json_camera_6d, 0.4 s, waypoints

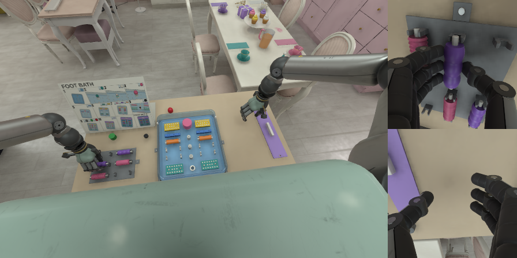R 317 -77 788, -1 47 88, -99 11 -6, 53, tips 0 -36 145, 23 34 147, 0 34 147, -23 34 147. L -497 183 738, 3 65 76, -12 -75 65, 22, tips 0 21 145, 23 -19 147, 0 -19 147, -23 -19 147. Base. Camera 781, 0 -47 -88
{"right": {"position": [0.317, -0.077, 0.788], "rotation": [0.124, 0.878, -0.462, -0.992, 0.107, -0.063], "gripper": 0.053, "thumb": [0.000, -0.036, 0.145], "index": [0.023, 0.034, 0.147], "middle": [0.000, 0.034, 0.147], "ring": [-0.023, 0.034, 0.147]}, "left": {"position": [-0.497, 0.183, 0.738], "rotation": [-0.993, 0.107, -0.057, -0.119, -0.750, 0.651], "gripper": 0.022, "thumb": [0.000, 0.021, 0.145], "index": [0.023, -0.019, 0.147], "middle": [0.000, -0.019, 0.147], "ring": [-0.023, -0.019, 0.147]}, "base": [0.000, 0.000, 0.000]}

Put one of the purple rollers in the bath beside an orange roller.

{"right": {"position": [0.317, -0.077, 0.788], "rotation": [0.124, 0.879, -0.461, -0.992, 0.107, -0.063], "gripper": 0.052, "thumb": [0.000, -0.036, 0.145], "index": [0.023, 0.034, 0.147], "middle": [0.000, 0.034, 0.147], "ring": [-0.023, 0.033, 0.147]}, "left": {"position": [-0.485, 0.165, 0.708], "rotation": [-0.993, 0.108, -0.057, -0.118, -0.749, 0.652], "gripper": 0.007, "thumb": [0.000, 0.009, 0.141], "index": [0.023, -0.014, 0.145], "middle": [0.000, -0.013, 0.146], "ring": [-0.023, -0.014, 0.145]}, "base": [0.000, 0.000, 0.000]}
